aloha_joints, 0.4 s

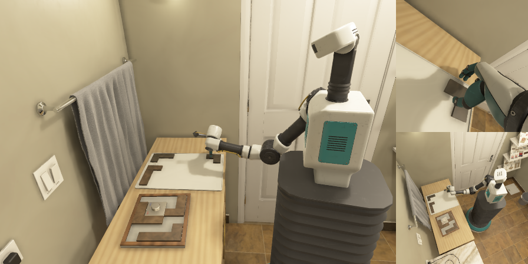R joints 30 4 68 -34 -83 78, 552 -369 43, 9 -3 -100, 21 -98 4, 54, tips 15 12 124, 23 81 125, 6 81 125, -10 40 66, -21 39 59. Torso joints 395. Base. Camera 157 915 861, 31 -84 -45, -95 -32 -6
[0.519, 0.068, 1.180, -0.597, -1.452, 1.364, 0.56, 0.015, 0.012, 0.124, 0.023, 0.081, 0.125, 0.006, 0.081, 0.125, -0.010, 0.040, 0.066, -0.021, 0.039, 0.059, 0.395, 0.000, 0.000, 0.000]

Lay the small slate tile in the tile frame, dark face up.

[0.575, 0.074, 1.056, -0.565, -1.463, 1.344, 0.56, 0.015, 0.012, 0.125, 0.023, 0.082, 0.125, 0.006, 0.081, 0.125, -0.010, 0.040, 0.065, -0.022, 0.039, 0.060, 0.395, 0.000, 0.000, 0.000]
